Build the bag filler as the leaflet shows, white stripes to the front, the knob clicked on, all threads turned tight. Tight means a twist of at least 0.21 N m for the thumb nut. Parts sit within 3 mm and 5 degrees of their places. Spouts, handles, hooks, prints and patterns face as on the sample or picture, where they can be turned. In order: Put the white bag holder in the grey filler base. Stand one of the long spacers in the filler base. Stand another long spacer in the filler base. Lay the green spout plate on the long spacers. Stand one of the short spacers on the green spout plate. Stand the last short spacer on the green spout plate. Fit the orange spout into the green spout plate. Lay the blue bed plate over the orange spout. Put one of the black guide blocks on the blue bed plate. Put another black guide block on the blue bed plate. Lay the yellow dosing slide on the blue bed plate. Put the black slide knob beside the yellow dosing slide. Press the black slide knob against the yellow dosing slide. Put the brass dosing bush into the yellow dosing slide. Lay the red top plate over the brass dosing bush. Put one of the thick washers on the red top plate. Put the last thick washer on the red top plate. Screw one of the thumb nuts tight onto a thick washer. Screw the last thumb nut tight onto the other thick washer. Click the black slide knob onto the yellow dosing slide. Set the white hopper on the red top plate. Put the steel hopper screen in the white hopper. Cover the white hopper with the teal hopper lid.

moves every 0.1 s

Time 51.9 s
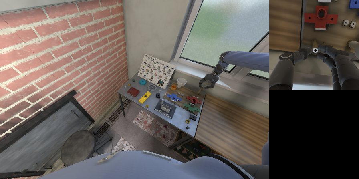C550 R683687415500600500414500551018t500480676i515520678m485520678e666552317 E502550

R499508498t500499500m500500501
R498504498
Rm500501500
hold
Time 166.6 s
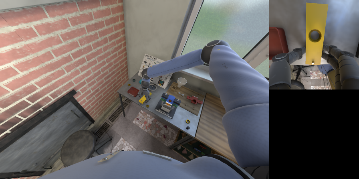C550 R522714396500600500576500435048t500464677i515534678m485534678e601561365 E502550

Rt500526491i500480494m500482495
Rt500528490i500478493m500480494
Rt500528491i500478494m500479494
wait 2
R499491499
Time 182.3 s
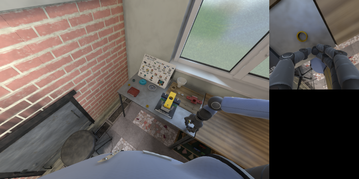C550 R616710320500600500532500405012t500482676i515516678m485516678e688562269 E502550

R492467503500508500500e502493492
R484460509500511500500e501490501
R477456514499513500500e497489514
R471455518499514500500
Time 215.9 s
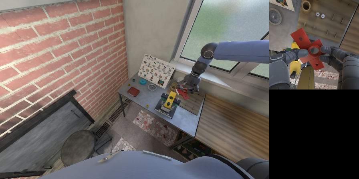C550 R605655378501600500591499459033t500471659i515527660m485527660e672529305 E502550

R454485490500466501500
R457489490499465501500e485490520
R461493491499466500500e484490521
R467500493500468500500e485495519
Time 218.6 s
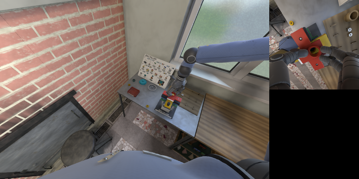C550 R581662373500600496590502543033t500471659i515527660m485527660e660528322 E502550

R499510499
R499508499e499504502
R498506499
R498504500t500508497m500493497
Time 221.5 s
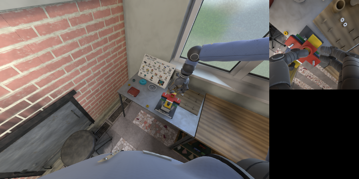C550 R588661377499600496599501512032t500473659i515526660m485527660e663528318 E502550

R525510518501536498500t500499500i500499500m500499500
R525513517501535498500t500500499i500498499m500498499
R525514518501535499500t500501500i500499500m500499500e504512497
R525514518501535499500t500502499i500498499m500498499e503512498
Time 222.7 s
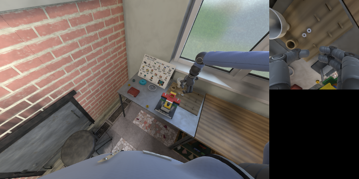C550 R622682402500600498506498400026t500475658i515524660m485523660e666546317 E502550

R525528517501535499500
R523532517502533499500
R520539514502529499500
R514539509501520500500e490527510
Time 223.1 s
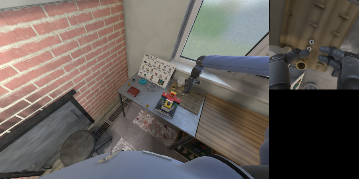C550 R633695410500600499459499409026t500475658i515524660m485523660e663555320 E502550

R508536505501512500500e489522511
R502525502501505499500
R499517499
R499506499
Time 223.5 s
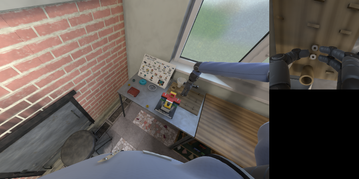C550 R635709411500600499449499414026t500475658i515524660m485523660e660563323 E502550

R499501498
R499498498501500500500
hold
hold
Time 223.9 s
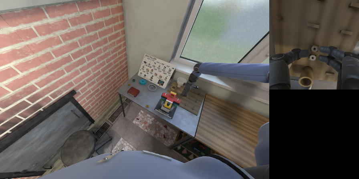C550 R635710411500600500449500414026t500475658i515524660m485523660e660564323 E502550

hold
hold
R499502499
R499506498
R500510498t500502499i500499500m500498499
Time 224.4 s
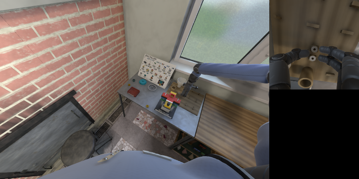C550 R635711411500600500449500414026t500475658i515524660m485523660e660565323 E502550

R500510499500500500500t500501500m500499500
R499510499t500502499m500498499
R499507499t500503499i500498499m500497499
R499503499t500500501i500499500m500500501
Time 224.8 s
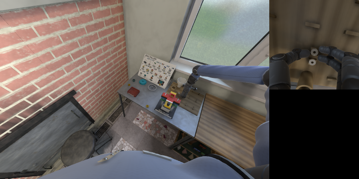C550 R636716411500600500449500414022t500477658i515523659m485521659e659568324 E502550

Rt500499501m500501501
Rt500502501i500497501m500497501
Rt500504500i500496501m500496501
Rt500505500i500496501
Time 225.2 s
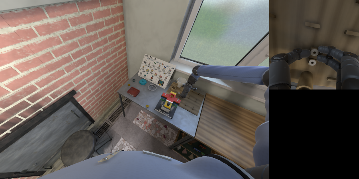C550 R636717411500600500449500414018t500479659i515519660m485518660e659568324 E502550

Rt500499500i500495500m500495500
Ri500495500m500495500
R498499498i500495500m500495500
Ri500495500m500495500
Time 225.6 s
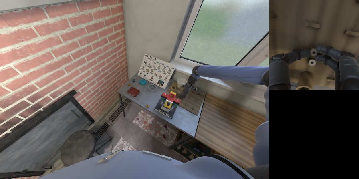C550 R635717411500600500449500414014t500478659i515514660m485514660e659568324 E502550

Ri500495500m500495500
Rt500503499i500500499m500501500
Rt500505498i500500499m500500499
Rt500507497i500499498m500499498
Ri500497498m500497498
Rt500506498i500496499m500496499
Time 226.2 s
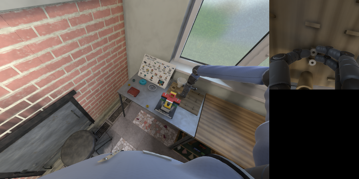C550 R635717411500600500449500414012t500478659i515514660m485513660e659568324 E502550

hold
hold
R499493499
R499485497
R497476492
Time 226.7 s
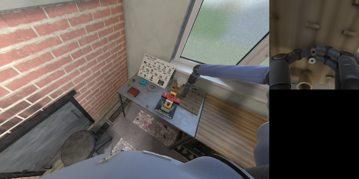C550 R635713410500600500449500414012t500479659i515513661m485513661e660566323 E502550

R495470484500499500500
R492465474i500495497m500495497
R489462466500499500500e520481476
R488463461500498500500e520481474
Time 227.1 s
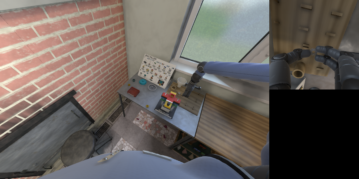C550 R632701401500600501450501414011t500479659i515513660m485513660e668558314 E502550

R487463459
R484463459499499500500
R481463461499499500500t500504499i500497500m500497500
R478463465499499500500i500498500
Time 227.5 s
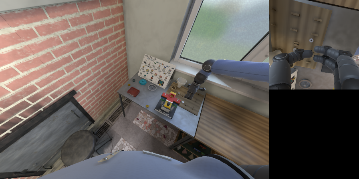C550 R625684383501600502452502412001t500485657i515508658m485508658e676552301 E502550

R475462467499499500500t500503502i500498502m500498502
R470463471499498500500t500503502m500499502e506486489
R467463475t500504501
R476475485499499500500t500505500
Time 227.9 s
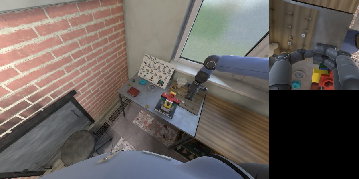C550 R615670373501600502454502411000t500488658i515507660m485507660e679546295 E502550

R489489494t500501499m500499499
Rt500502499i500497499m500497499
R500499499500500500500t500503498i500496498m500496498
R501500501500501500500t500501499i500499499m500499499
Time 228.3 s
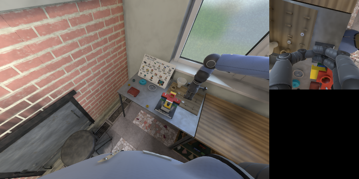C550 R612668371501600502454502411000t500491657i515505659m485505659e679546295 E502550

R503504504500503500500t500493500i500508500m500508500
R506512508500506500500t500486502i500516501m500516501
R510520511500509500500t500485502i500517501m500517501
R513528514500512500500t500490501
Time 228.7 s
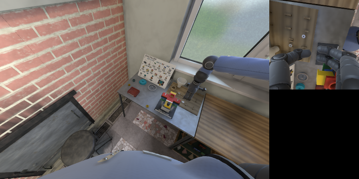C550 R615673375501600501447502415015t500480659i515518660m485517660e678548297 E502550

R516536516500514500500m500506500
R517541517501516501500e494517511
R517542515501516501500
R516542515501516500500
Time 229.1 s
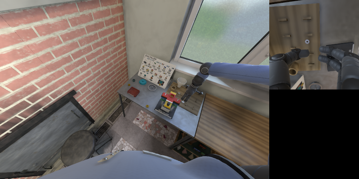C550 R623693382500600500428500431026t500475659i515523660m485523660e675555302 E502550

R515542514500516500500
R513539513501515500500
R510534510501512500500e492519510
R506525506501509500500e493513509
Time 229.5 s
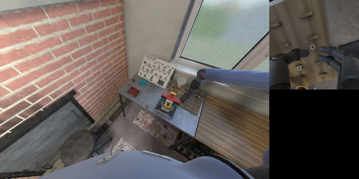C550 R629709388500600499415499447026t500475659i515523660m485523660e672563307 E502550

R502516503501507500500
R500508500
R500502499
hold
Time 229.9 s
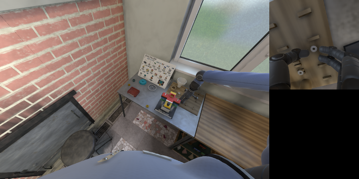C550 R630713388500600500413500451026t500475659i515523660m485523660e671566308 E502550

hold
hold
R500501499
R502505499500501500500t500502500
R501509499i500499500m500499500
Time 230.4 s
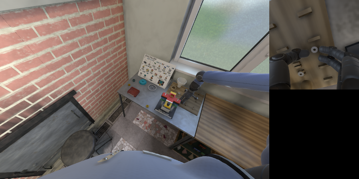C550 R631715388500600500413500452025t500476659i515523660m485523660e671566308 E502550

R500510499t500501500
R499509499
R499506499
R499503499
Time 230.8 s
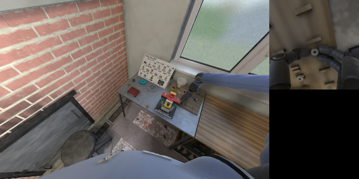C550 R630719388500600500413500452024t500476659i515522660m485522660e670569309 E502550

hold
hold
Rt500504500i500495500m500495500
hold
Rt500504500m500495500
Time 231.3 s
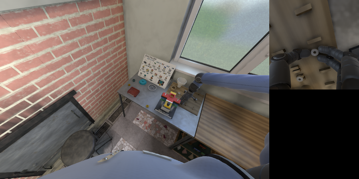C550 R631719388500600500413500452018t500479659i515520660m485519660e670569309 E502550

Rt500503500i500495500m500495500
Rt500503500i500495500m500495500
Rt500503500i500495500m500495500
Rt500499500i500499500m500500499
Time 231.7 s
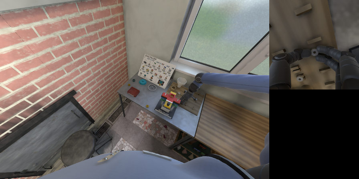C550 R631719388500600500413500452012t500481659i515516661m485515661e670569309 E502550

Rt500501499i500499499m500499499
Rt500503497i500498498m500498498
Rt500504497i500497498m500497498
Rt500504498
Rt500504499i500496499m500496499
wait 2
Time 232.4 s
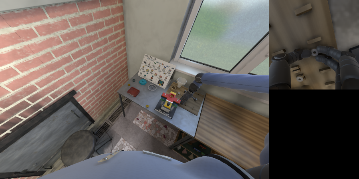C550 R631719388500600500413500452012t500481658i515516660m485515660e670569309 E502550

R499492499
R499484499500499500500
R499472499500497500500
R499462499500494500500e505482496
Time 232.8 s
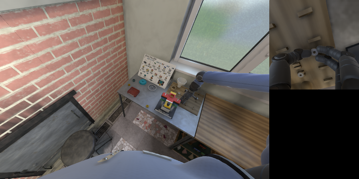C550 R630713388500600500414500450012t500481658i515516660m485514660e671566307 E502550

R499452499500492499500
R498444499500491499500
R497442497500491500500
R494441496500490500500e507475490
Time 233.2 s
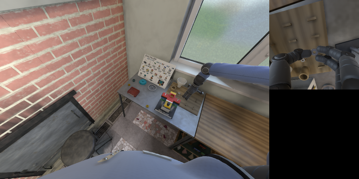C550 R630692388500600501420501440012t500481659i515516660m485514660e675556302 E502550

R488444492499489499500
R481446489499488499500
R473452484499488500500
R466457479500488500500
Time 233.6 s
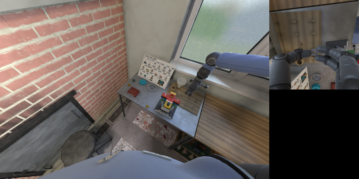C550 R623670384500600502432501427012t500481659i515516660m485514660e678547298 E502550

R460467475500489499500i500495497e499487501
R454475472499489499500
R451481471499489500500e494486510
R451486470499490500500e491483513
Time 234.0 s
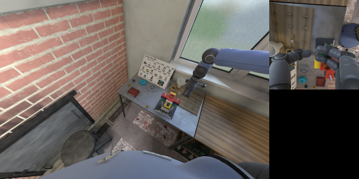C550 R605660373501600502444503417012t500481659i515516660m485514660e677542299 E502550

R457489473500491500500e492487512
R462492476499492500500e492494513
R473498483499493500500e495499510
R484504490499495500500e498503506
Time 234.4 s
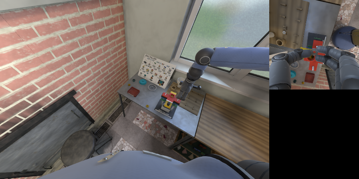C550 R591656364502600503454503412012t500481659i515516660m485514660e673537305 E502550

R492503495
hold
R499499499500500501500
R499498499
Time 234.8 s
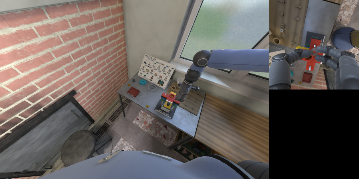C550 R588658363501600502456502410012t500481659i515516660m485514660e673538306 E502550

hold
hold
hold
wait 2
R500503498500500499500
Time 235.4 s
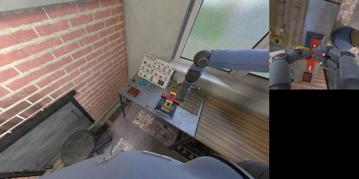C550 R588658363501600502456502410012t500481659i515516660m485514660e673538306 E502550

R501508497
R501509497500500499500
R501508498501500499500
R500506499
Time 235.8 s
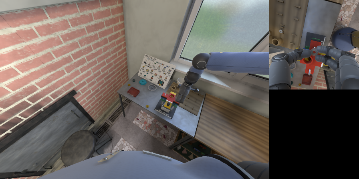C550 R589662362502600503456503410012t500481659i515516660m485514660e673540307 E502550

R499505498
R499504499
R499503499
R499501499
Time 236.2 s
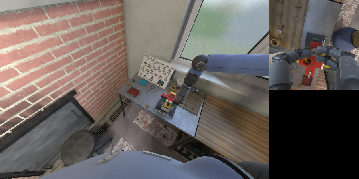C550 R589664362502600503456503410012t500481659i515516660m485514660e672541307 E502550

hold
hold
R499504499
R499510499
R498511499
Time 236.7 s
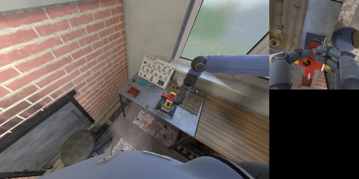C550 R590667362502600503457503410012t500481659i515516660m485514660e672543307 E502550

R498508499
hold
R499500499
hold
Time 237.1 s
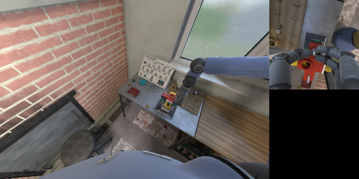C550 R589669362502600503457503410012t500481659i515516660m485514660e672544308 E502550

hold
Rt500502499i500498499m500498499
Rt500501500i500499500m500499500
Rt500498500i500502500m500502500
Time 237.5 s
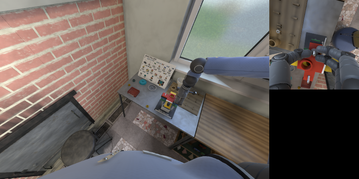C550 R590669362502600503457504410012t500481659i515516660m485514660e672544308 E502550

Rt500497500i500503500m500503500
Rt500495500i500505500m500505500
Ri500505500m500506500
hold
